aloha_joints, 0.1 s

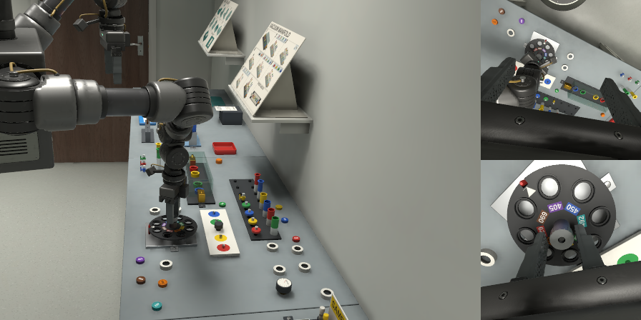R joints 88 -4 -126 88 -54 -1 -139, 467 -21 71, 0 0 -100, 62 78 0, 36. L joints 138 12 -85 125 -69 45 -146, 313 52 503, 0 0 -100, 0 100 0, 110. Torso joints 887. Base. Camera 88 -1243 808, 40 83 -39, 91 -41 7
[2.403, 0.208, -1.491, 2.186, -1.208, 0.788, -2.546, 1.00, 1.543, -0.065, -2.200, 1.541, -0.941, -0.013, -2.427, 0.33, 0.887, 0.000, 0.000, 0.000]

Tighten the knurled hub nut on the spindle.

[2.403, 0.208, -1.491, 2.186, -1.208, 0.788, -2.546, 1.00, 1.571, -0.085, -2.252, 1.549, -0.887, 0.012, -2.697, 0.33, 0.887, 0.000, 0.000, 0.000]
